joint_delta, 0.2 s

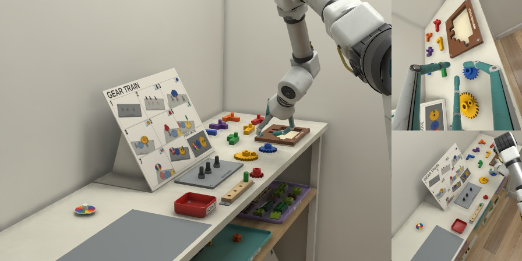R joints -32 129 -77 101 -30 -32 46, 141 -894 72, 11 -75 -66, -9 65 -75, 39, tips 0 -26 199, 22 13 200, -22 13 200. Torso joints 310. Base. Camera 521 1067 611, -7 -96 -26, -100 7 0

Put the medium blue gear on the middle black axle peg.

R477487512501528470484499t500501500i500500500m500499500 B500500500
